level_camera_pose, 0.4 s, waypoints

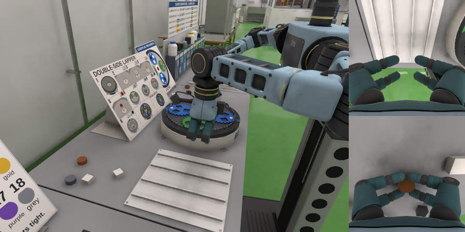R 208 510 1148, 0 100 0, 89 0 45, 3, tips 19 -11 107, 19 9 107, -19 11 108, -19 -12 107. L 84 348 518, 0 100 1, 30 0 95, 25, tips 19 21 110, 19 -21 109, -19 -21 109, -19 21 109. Base. Camera 503, 1 47 88, 100 -3 0
R552628537500600500589500545003t500500500i500500500m500500500r500500500 L521587380500600501530500595025t500500500i500500500m500500500r500500500 B500500500

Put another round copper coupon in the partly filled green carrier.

R549616530500600500580500560000t500504497i500494496m500491494r500508495
